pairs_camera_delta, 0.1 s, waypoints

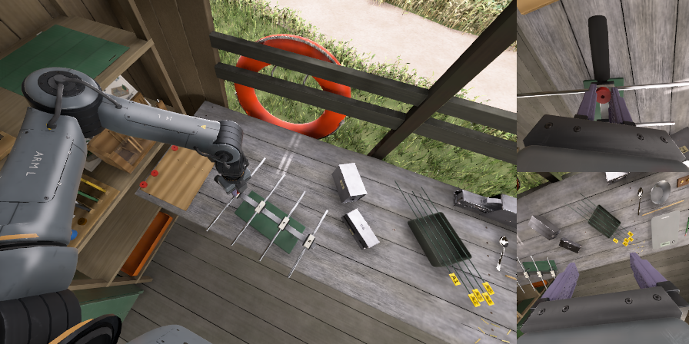R 633 72 311, 0 42 91, 87 45 -21, 94. L -75 62 721, 0 44 90, 78 -57 28, 25. Base. Camera 799, 0 -44 -90

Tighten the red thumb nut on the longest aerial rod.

R: position x=-1 y=+0 z=+1 | L: position x=+0 y=+0 z=+0 rotation rx=+0.0 ry=+11.6 rz=+24.9 grip=-9 | base forward=+0 left=+0 turn_left=+0.0
